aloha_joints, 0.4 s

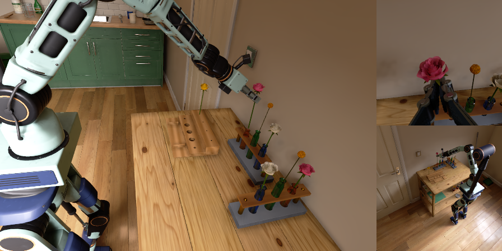R joints 3 34 18 98 60 -13 111, 762 109 1125, 82 7 -57, 14 -99 8, 3. Torso joints 428. Base. Camera 319 -539 1491, 22 78 -58, 97 -21 9
[0.053, 0.590, 0.307, 1.709, 1.046, -0.225, 1.938, 0.02, 0.428, 0.000, 0.000, 0.000]

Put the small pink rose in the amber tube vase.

[0.114, 0.654, 0.390, 1.713, 0.920, -0.288, 2.017, 0.00, 0.428, 0.000, 0.000, 0.000]
